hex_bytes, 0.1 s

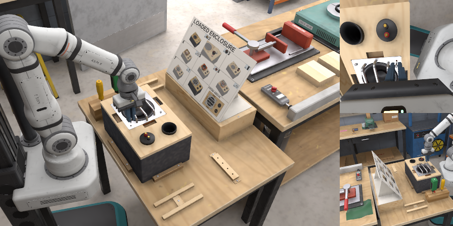R -131 927 916, 0 100 0, -84 0 -55, 8. Base. Camera 1143, 1 70 71, 100 -2 0

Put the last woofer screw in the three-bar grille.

7FB808822800800800FFF800800800
